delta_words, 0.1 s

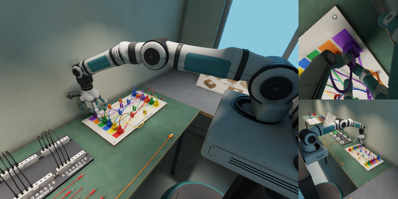R -281 546 704, 10 99 2, 60 -8 79, 39, tips 0 -5 144, 74 -24 147, -1 21 147, -34 46 147, -112 -36 129. Base. Camera 1367, 4 54 84, 100 -7 0

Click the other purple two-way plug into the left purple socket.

R right 1 down 5 near 1 tipaway 0 close 14t500512492i500500500m499478491r500501499l500500500
